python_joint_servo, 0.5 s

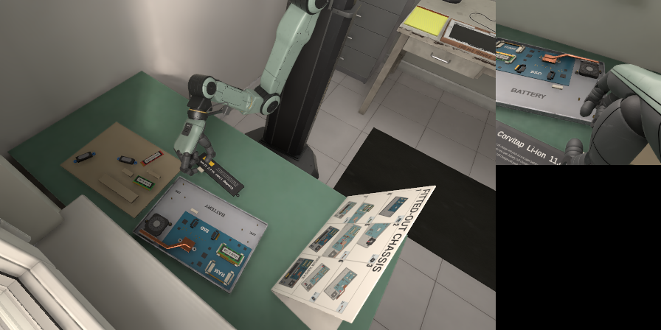R joints 21 11 120 26 -94 6, 596 -58 53, 9 38 -92, 99 -15 3, 22, tips 22 27 129, 23 85 130, 8 53 89, -13 48 79. Torso joints 514. Base. Camera 991 291 836, -52 -24 -82, -51 86 7
arm.servo_j([0.372, 0.197, 2.091, 0.459, -1.636, 0.097])
arm.gripper.move(0.022)
arm.move_thumb(0.022, 0.027, 0.129)
arm.move_index(0.023, 0.085, 0.130)
arm.move_middle(0.008, 0.053, 0.089)
arm.move_ring(-0.013, 0.048, 0.079)
torso.move(0.514)
base.move(0.000, 0.000, 0.000)

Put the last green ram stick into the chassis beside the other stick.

arm.servo_j([0.499, 0.455, 1.692, 0.600, -1.614, -0.127])
arm.gripper.move(0.018)
arm.move_thumb(0.022, 0.029, 0.129)
arm.move_index(0.023, 0.081, 0.131)
arm.move_middle(0.007, 0.053, 0.090)
arm.move_ring(-0.014, 0.048, 0.080)
base.move(0.000, 0.000, 0.001)
